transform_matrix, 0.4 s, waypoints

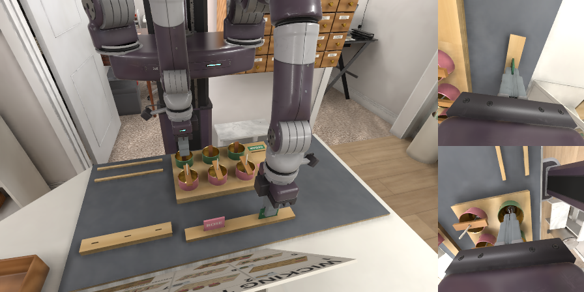R 260 -47 77, 0 1 -100, -100 0 0, 0. L 501 131 52, -1 0 -100, 100 1 -1, 3. Base. Camera 796 -77 513, -76 20 -62, 24 97 1
right matrix: -0.002 -1.000 0.005 0.260 -1.000 0.002 0.009 -0.047 -0.009 -0.005 -1.000 0.077; gripper: 0.000
left matrix: -0.009 1.000 -0.011 0.501 1.000 0.009 -0.003 0.131 -0.002 -0.011 -1.000 0.052; gripper: 0.003
base: 0.000 0.000 0.000

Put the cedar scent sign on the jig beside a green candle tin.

right matrix: -0.002 -1.000 0.004 0.260 -1.000 0.002 0.009 -0.047 -0.009 -0.004 -1.000 0.076; gripper: 0.015
left matrix: -0.009 1.000 -0.009 0.501 1.000 0.009 -0.002 0.131 -0.002 -0.009 -1.000 0.052; gripper: 0.000
